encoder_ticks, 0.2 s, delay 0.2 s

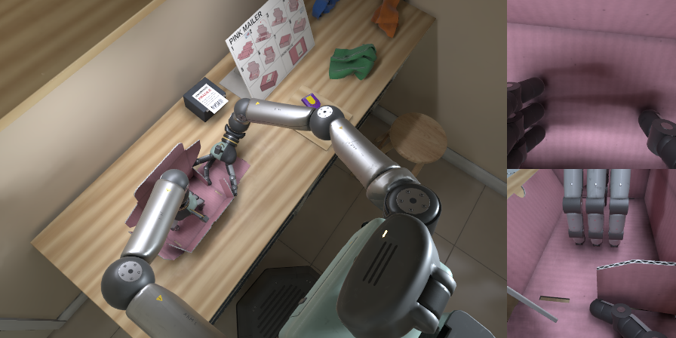R joints 69 29 -95 49 -53 61 101, 580 -94 854, -22 89 -41, 97 25 4, 126, tips 0 -93 134, 23 94 135, 0 101 130, -23 4 144. L joints 93 10 -117 79 -64 8 77, 561 41 840, 0 -1 -100, -12 99 -1, 80, tips 0 50 145, 23 -47 147, 0 -48 147, -23 -48 147. Torso joints 745. Base. Camera 214 185 1999, 23 -33 -91, -75 -66 5
2831,2379,962,2609,1441,2745,3203,126,0,-93,134,23,94,135,0,101,130,-23,4,144,3108,2157,719,2944,1322,2141,2926,80,0,50,145,23,-47,147,0,-48,147,-23,-48,147,745,0,0,2048

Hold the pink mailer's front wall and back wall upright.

2709,2468,1175,2782,1466,2541,3319,126,0,-93,134,23,90,140,0,101,131,-23,5,147,3098,2153,713,2931,1329,2142,2918,78,0,47,146,23,-48,147,0,-49,147,-23,-50,147,744,0,0,2048
